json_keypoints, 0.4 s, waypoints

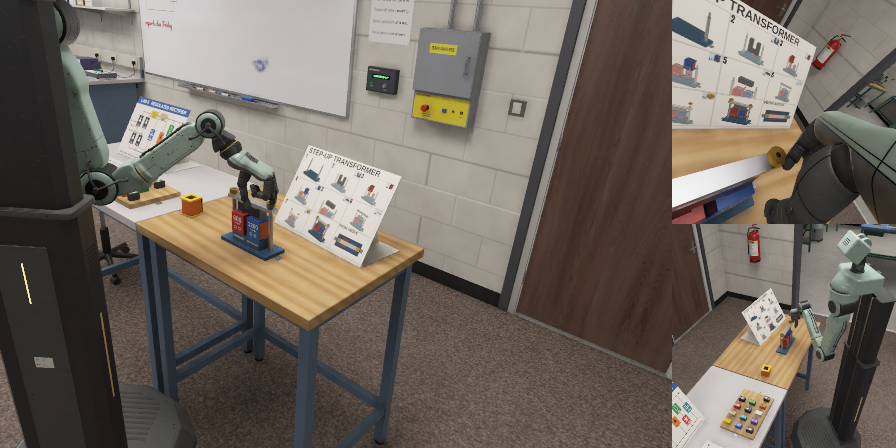R 152 -488 1056, 0 -1 -100, 0 -100 1, 26, tips 19 27 149, 19 92 151, 8 53 89, -14 48 79. Base. Camera -1127 -688 1569, 92 -2 -40, 1 -100 7
{"arm": {"points": [151.4, -487.6, 1176.5, 151.8, -465.6, 1056.3, 151.6, -511.3, 1056.7], "thumb": [19.0, 27.4, 148.6], "index": [18.6, 91.7, 150.6], "middle": [8.2, 52.7, 89.3], "ring": [-13.5, 48.4, 79.4]}, "base": [0.0, 0.0, 0.000]}

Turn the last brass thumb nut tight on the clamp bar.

{"arm": {"points": [183.2, -488.2, 1175.5, 182.8, -471.2, 1055.1, 182.8, -510.3, 1055.9], "thumb": [19.1, 27.6, 148.6], "index": [19.6, 79.2, 148.5], "middle": [8.2, 52.8, 89.3], "ring": [-13.5, 48.5, 79.3]}, "base": [0.1, 0.0, 0.000]}
